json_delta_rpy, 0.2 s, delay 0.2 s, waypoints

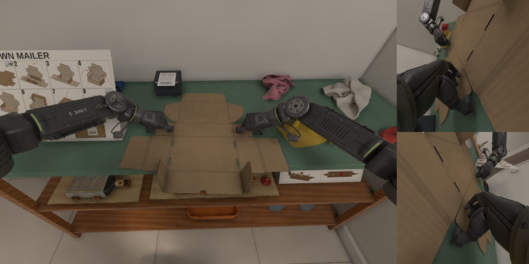R 598 -199 2, 36 10 -93, 1 99 11, 30, tips 13 10 91, 13 69 91, 5 37 62, -8 34 55, -18 33 50. L 615 121 3, 34 -13 -93, 9 99 -11, 30, tips 12 -10 91, 13 -69 91, 5 -36 62, -9 -33 56, -18 -33 50. Base. Head -2 45. Camera 135 -3 487, 70 -2 -71, -3 -100 0

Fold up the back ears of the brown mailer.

{"right": {"position": {"x": 0.2, "y": 8.9, "z": -3.1}, "rotation": {"roll": -0.4, "pitch": 0.2, "yaw": -0.2}, "grip": 0.38, "thumb": {"thumb_x": -0.1, "thumb_y": -0.2, "thumb_z": -0.1}, "index": {"index_x": 0.0, "index_y": 0.1, "index_z": -0.1}, "middle": {"middle_x": 0.0, "middle_y": 0.1, "middle_z": 0.6}, "ring": {"ring_x": -0.1, "ring_y": -0.5, "ring_z": 0.0}, "little": {"little_x": -0.2, "little_y": 0.0, "little_z": -0.2}}, "left": {"position": {"x": -1.5, "y": -9.0, "z": -3.0}, "rotation": {"roll": 0.2, "pitch": 0.0, "yaw": 0.2}, "grip": 0.38, "thumb": {"thumb_x": -0.8, "thumb_y": 0.6, "thumb_z": -0.3}, "index": {"index_x": -0.2, "index_y": -0.1, "index_z": 0.0}, "middle": {"middle_x": 0.0, "middle_y": -0.7, "middle_z": -0.7}, "ring": {"ring_x": 0.0, "ring_y": 0.1, "ring_z": -0.1}, "little": {"little_x": -0.5, "little_y": -0.1, "little_z": -0.7}}, "base": {"forward": 0.1, "left": -0.2, "turn_left": 0.0}, "head": {"pan": 0.1, "tilt": 0.0}}
